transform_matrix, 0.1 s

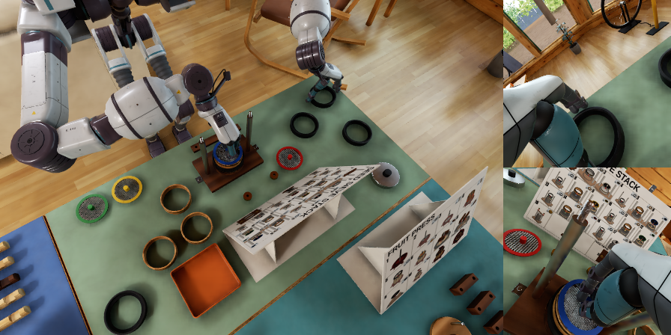R 690 91 106, 0 0 -100, 100 7 0, 2, tips 21 48 153, 34 66 155, 8 75 154. L 608 585 28, -1 -1 -100, -3 -100 1, 119, tips 21 14 152, 33 -128 154, 9 -130 155. Base. Camera 1147 -133 937, -37 27 -89, 51 86 5
right matrix: -0.074 0.997 0.000 0.690 0.997 0.074 -0.001 0.091 -0.001 0.000 -1.000 0.106; gripper: 0.002; thumb: 0.021 0.048 0.153; index: 0.034 0.066 0.155; middle: 0.008 0.075 0.154
left matrix: 1.000 -0.026 -0.008 0.608 -0.026 -1.000 -0.007 0.585 -0.008 0.007 -1.000 0.028; gripper: 0.119; thumb: 0.021 0.014 0.152; index: 0.033 -0.128 0.154; middle: 0.009 -0.130 0.155
base: 0.000 0.000 0.000

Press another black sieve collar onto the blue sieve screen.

right matrix: -0.074 0.997 0.000 0.690 0.997 0.074 -0.001 0.091 -0.001 0.000 -1.000 0.103; gripper: 0.000; thumb: 0.023 0.062 0.149; index: 0.032 0.060 0.152; middle: 0.008 0.067 0.151
left matrix: 1.000 -0.026 -0.006 0.608 -0.026 -1.000 -0.007 0.585 -0.006 0.007 -1.000 0.020; gripper: 0.108; thumb: 0.021 0.003 0.154; index: 0.034 -0.124 0.154; middle: 0.009 -0.125 0.155
